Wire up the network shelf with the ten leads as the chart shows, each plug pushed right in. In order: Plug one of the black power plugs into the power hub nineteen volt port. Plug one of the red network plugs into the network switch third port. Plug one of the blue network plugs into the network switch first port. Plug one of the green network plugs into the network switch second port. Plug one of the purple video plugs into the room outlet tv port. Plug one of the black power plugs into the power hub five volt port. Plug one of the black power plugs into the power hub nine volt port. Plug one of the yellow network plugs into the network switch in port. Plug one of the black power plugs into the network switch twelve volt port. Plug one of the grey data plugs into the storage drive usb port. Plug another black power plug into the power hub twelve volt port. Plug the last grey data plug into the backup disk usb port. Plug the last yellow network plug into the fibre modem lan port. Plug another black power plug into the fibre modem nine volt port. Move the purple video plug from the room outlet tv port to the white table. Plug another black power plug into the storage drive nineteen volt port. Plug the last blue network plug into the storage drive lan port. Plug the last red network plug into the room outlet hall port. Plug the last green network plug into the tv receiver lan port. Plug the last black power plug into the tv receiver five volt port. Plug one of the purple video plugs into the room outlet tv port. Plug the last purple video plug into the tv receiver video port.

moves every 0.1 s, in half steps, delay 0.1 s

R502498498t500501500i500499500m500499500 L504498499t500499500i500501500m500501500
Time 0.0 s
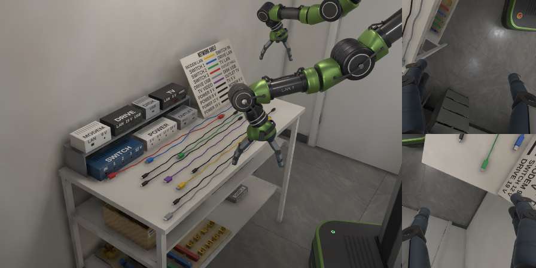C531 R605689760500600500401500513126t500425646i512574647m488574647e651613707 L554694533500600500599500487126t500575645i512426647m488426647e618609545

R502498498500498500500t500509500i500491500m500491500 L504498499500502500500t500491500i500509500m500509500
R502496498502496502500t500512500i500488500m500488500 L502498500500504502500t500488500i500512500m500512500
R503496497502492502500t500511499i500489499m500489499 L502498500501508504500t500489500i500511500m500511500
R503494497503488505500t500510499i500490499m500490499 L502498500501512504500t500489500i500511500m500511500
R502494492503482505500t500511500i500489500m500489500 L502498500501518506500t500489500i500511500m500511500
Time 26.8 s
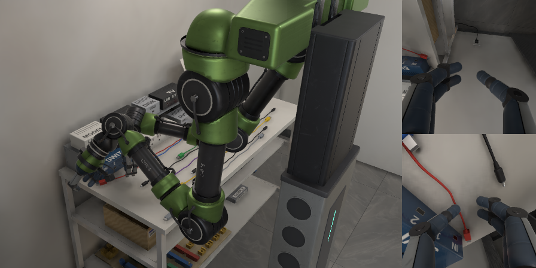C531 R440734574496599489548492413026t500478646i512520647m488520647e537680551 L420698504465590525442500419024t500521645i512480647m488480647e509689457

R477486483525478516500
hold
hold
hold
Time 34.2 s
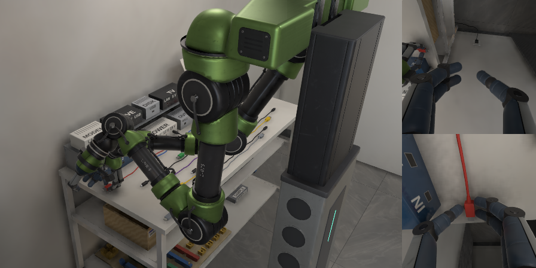C531 R426741560487599500576510436015t500483646i512515646m488516647e532678546 L420698504465590525442500419024t500521645i512480647m488480647e509689457

Rt500501499i500495500m500494499
Rt500505498i500498499m500496498
Rt500513494i500493497m500492496
Rt500520491i500488495m500487494
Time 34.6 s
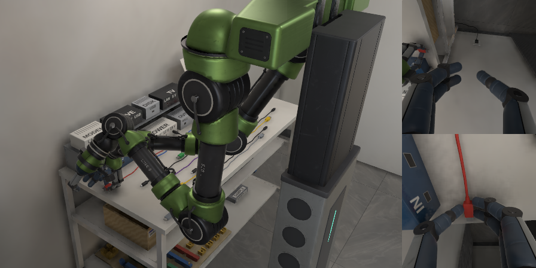C531 R426741560487599500576510436012t500485645i512513646m488514646e532678546 L419698504465590525442500419024t500521645i512480647m488480647e509689457

R504502501t500520491i500487495m500486494
R507488497500502500500t500518492
R513470499498508500500i500486495m500485494
R527438508495526497500
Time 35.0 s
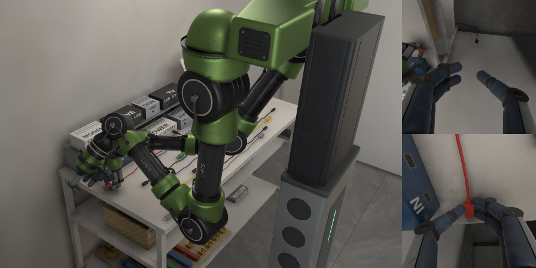C531 R426741560487599500575510435010t500486644i512514646m488514646e532678546 L419698504465590525442500419024t500521645i512480647m488480647e509689457

R546410523491544494500
R561400539489562493500
R570408551490574491500
R573432560489582493500
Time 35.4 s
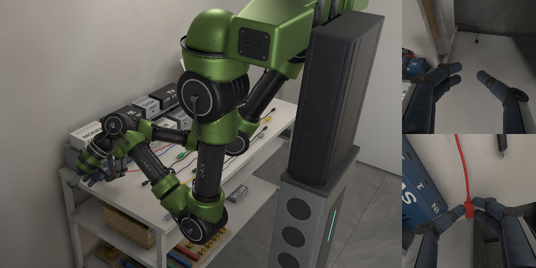C531 R434726565490599499554504416010t500486644i512514646m488514646e535680547 L419698504465590525442500419024t500521645i512480647m488480647e509689457

R570456563493586494500
R568478563495588497500
R564492562497590497500
R561502563498590498500
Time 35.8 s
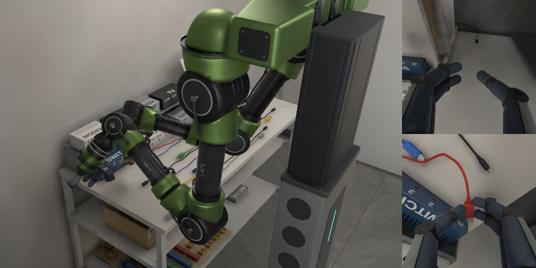C531 R444721574491600499511500401010t500486644i512514646m488514646e536680549 L419698504465590525442500419024t500521645i512480647m488480647e509689457

R559514565498588498500
R555540572496584499500
R546566576493578503500
R522576573493560503500
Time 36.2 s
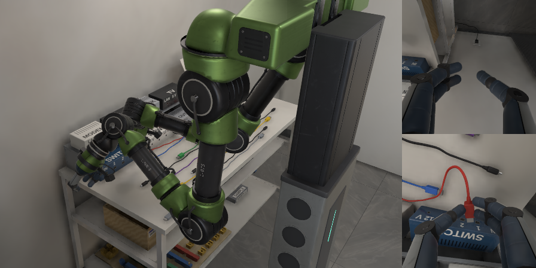C531 R451725584491600501471498404010t500486644i512514646m488514646e536680552 L419698504465590525442500419024t500521645i512480647m488480647e509689457

R496572563493540503500
R482552545496522501500
R479534530498512502500
hold
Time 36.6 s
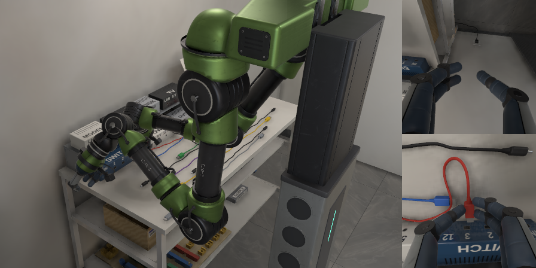C531 R451736593490600499450494414010t500487644i512514646m488514646e532678556 L419698504465590525442500419024t500521645i512480647m488480647e509689457

R494506507t500517493i500485494
hold
hold
Rt500511496i500489496m500489496
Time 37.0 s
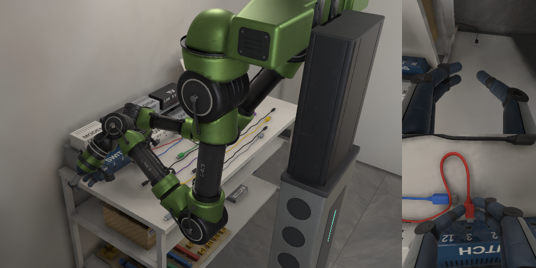C531 R450737594490599499448494415010t500487645i512514646m488514646e530676558 L420698504465590525442500419024t500521645i512480647m488480647e509689457

hold
hold
R497498503503506495500
R494498507507512489500
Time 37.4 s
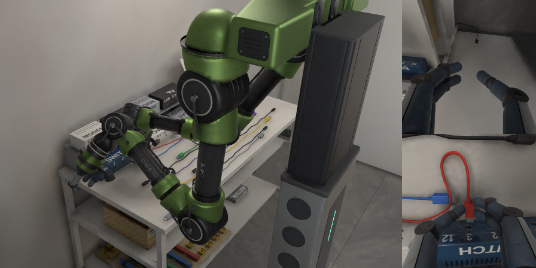C531 R450737594490599499448494415011t500486645i512514646m488514646e530676558 L419698504465590525442500419024t500521645i512480647m488480647e509689457

R490496508507512489500
R490498508
R490498510
R490498510
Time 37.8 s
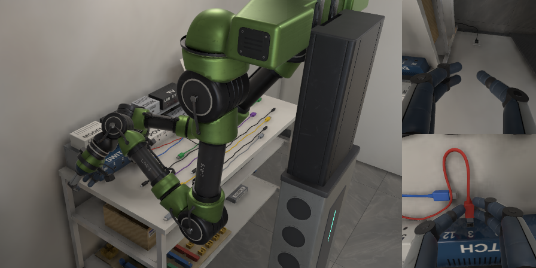C531 R448737596495600503444499417011t500486645i512514646m488514646e524673559 L419698504465590525442500419024t500521645i512480647m488480647e509689457

R490498510
R490498508
R490498508
R490498510
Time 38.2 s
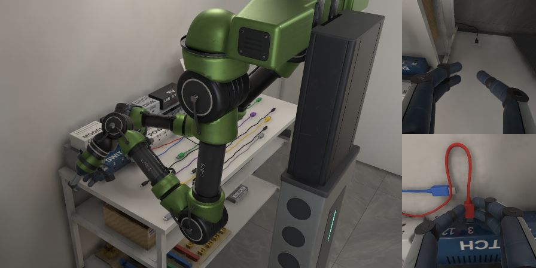C531 R446737597495600503443500418011t500486645i512514646m488514646e522671559 L419698504465590525442500419024t500521645i512480647m488480647e509689457

R490498510
R487500511t500513495i500487495m500488496
R487500511t500515494i500485494m500487495
R485498513t500517493i500484493m500485494
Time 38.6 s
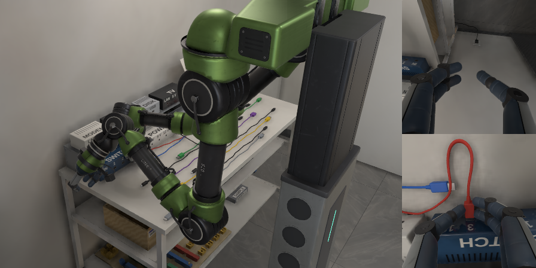C531 R445737598496600503443500418011t500486645i512514646m488514646e520669560 L420698504465590525442500419024t500521645i512480647m488480647e509689457

R482498514
R480498516
R482500514t500516493
R480498516t500518491i500486494
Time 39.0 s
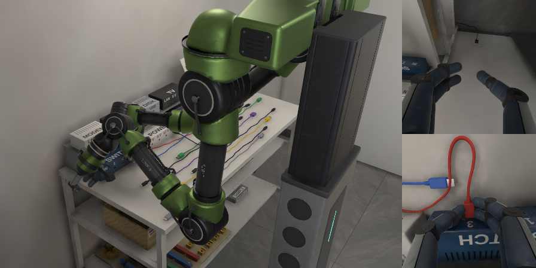C531 R444737599496600502444500417010t500486645i512514646m488513646e518667561 L420698503465590525442500419024t500521645i512480647m488480647e509689457

R477498519
R500502502500500500500
R500500502502502502500
hold
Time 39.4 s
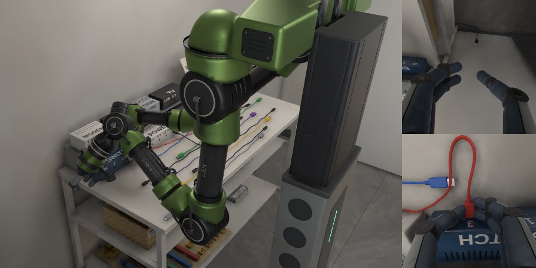C531 R444737599496600502444500417010t500487644i512514646m488514646e518667561 L420698503465590525442500419024t500521645i512480647m488480647e509689458

hold
hold
hold
R499498504t500515493i500488495m500487495
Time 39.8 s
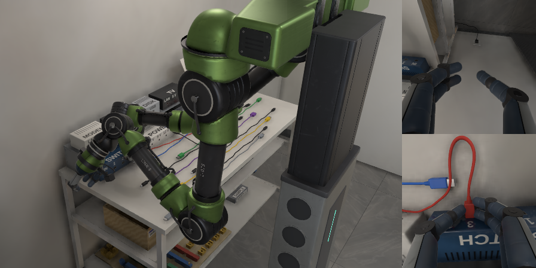C531 R444737599496600502443500418010t500487644i512514646m488514646e518668561 L420698504465590525442500419024t500521645i512480647m488480647e509689458

R500498502t500506497i500495498m500495498
Rt500499500i500501500m500501500
R502496500t500498500i500502500m500502500
R507486497500498502500t500497500i500503500m500503500
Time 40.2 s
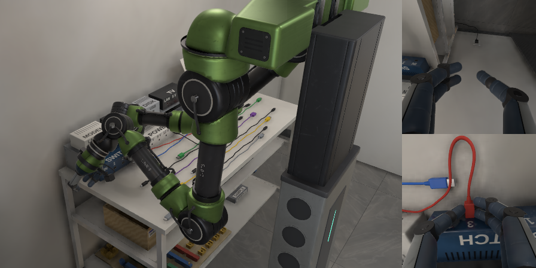C531 R444737599496600502443500418013t500485644i512516646m488515646e519668561 L419698504465590525442500419024t500521645i512480647m488480647e509689458

R510474494500494502500t500497500i500503500m500504500
R520460494502478502500
R528452494502458502500t500498500i500501500
R535460500504440501500t500498500i500501500m500502500
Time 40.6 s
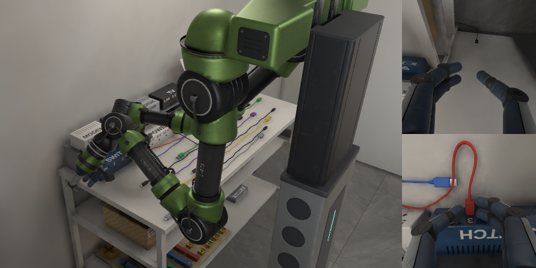C531 R446732599494600502451499413020t500482644i512519646m488519646e524672559 L419698504465590525442500419024t500521645i512480647m488480647e509689457

R536470506503428503500t500498501m500501500
R537484510504422501500t500498501
R534490514503420503500
R532494513503418503500
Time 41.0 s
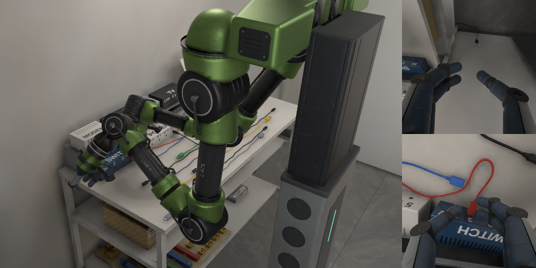C531 R451729600493600501490500401023t500480645i512519646m488520646e536679557 L420698504465590525442500419024t500521645i512480647m488480647e509689457

R532494513503418503500t500499500
R532496513503418503500
R532496513505418503500
R531496515505420505500
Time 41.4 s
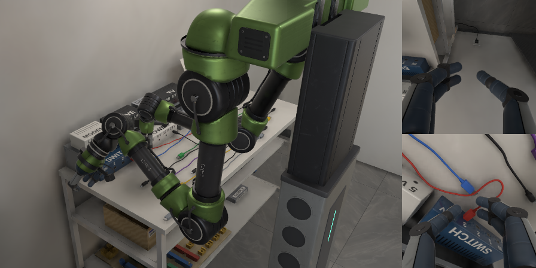C531 R455728602492600499528501404024t500479645i512519646m488520646e544683556 L419698504465590525442500419024t500521645i512480647m488480647e509689457

R531498515503420505500
R526508512503426505500
R520518511503434503500
R513524507503450503500
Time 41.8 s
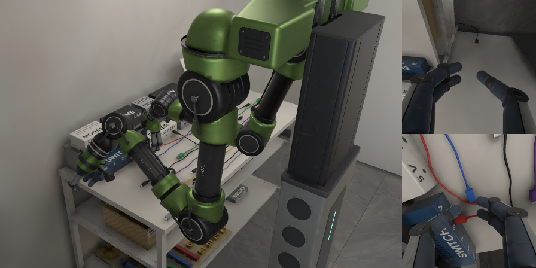C531 R459729604491600497568504427024t500479645i512519646m488520646e554686556 L420698504465590525442500419024t500521645i512480647m488480647e509689457

R507524504502466502500
R504518501
hold
hold
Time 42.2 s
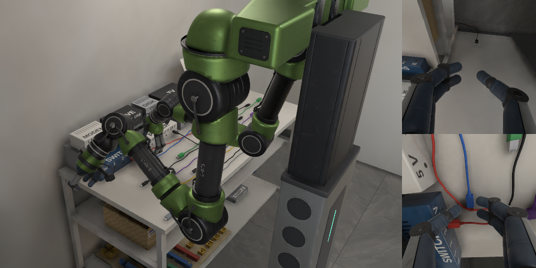C531 R460732604491599496578505438024t500479645i512519646m488520646e555686556 L419698504465590525442500419024t500521645i512480647m488480647e509689457

hold
R502498498
hold
R502500498
R498512498502498498500
R497526497502496498500
R497536497
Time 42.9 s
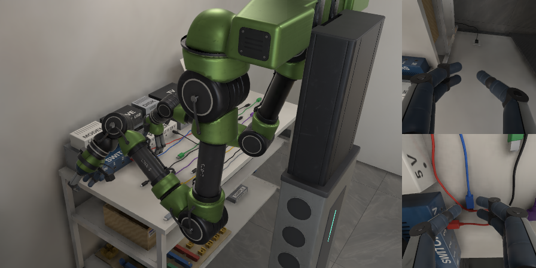C531 R460734604491600496579505439024t500479645i512519646m488520646e555686556 L420698504465590525442500419024t500521645i512480647m488480647e509689457

R498540498
R498538498
R500532498t500504500i500496500m500496500
R500520498t500505500m500495500
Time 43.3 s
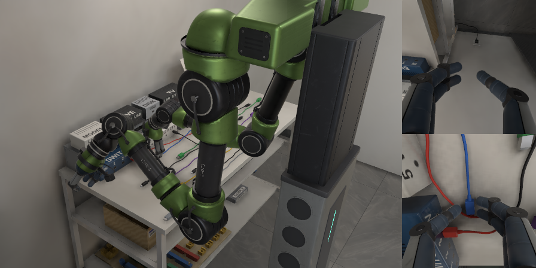C531 R459740604491600496580505440024t500479645i512519646m488520646e555686556 L419698504465590525442500419024t500521645i512480647m488480647e509689457

R502510498i500496500
Rt500505500i500496500m500495500
Rt500505500m500495500
Rt500499500i500496501m500499500
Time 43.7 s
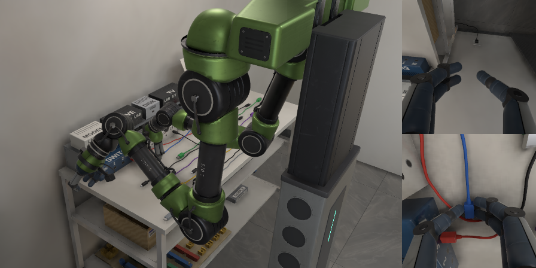C531 R459741604491600497580505440015t500484645i512516646m488515647e555686556 L420698504465590525442500419024t500521645i512480647m488480647e509689457

Rt500501499i500501500m500499499
Rt500509496i500496498m500493497
Rt500516493i500491496m500488495
Rt500519491i500487495m500485494
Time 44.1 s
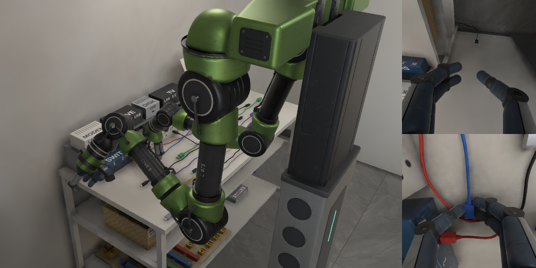C531 R459741604492600497580505440011t500486645i512514645m488514646e555686556 L420698504465590525442500419024t500521645i512480647m488480647e509689457

R502502500m500484494
R505500503t500515494
R508500508t500516493m500485494
R513496513
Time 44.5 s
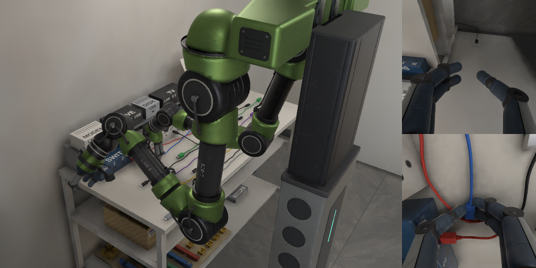C531 R460741604491600497580505440009t500488644i512513645m488514646e555686556 L420698504465590525442500419024t500521645i512480647m488480647e509689457

R518492520
R524482522502500502500t500514494i500490497m500487495
R527468518505500505500t500511496i500492498m500489496
R534450504511500513500
